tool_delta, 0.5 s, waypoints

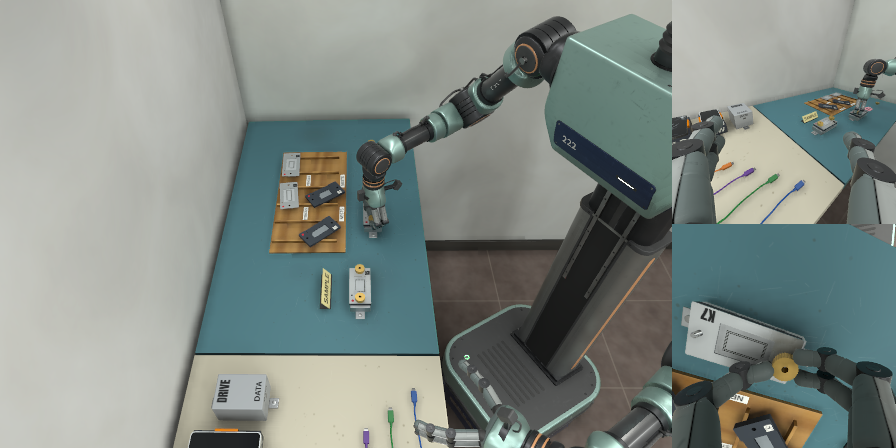R 64 1060 947, 0 100 -1, 37 -1 -93, 18, tips 0 -18 128, 12 17 130, -12 17 130. L 162 870 344, -76 18 63, 64 0 77, 126, tips 0 75 145, 12 -74 147, -12 -74 147. Base. Camera 1095, -3 75 66, 100 4 0

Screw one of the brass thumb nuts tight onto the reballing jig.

R500500500500500630485t500517489i500485491m500485491 L500500500 B500500500
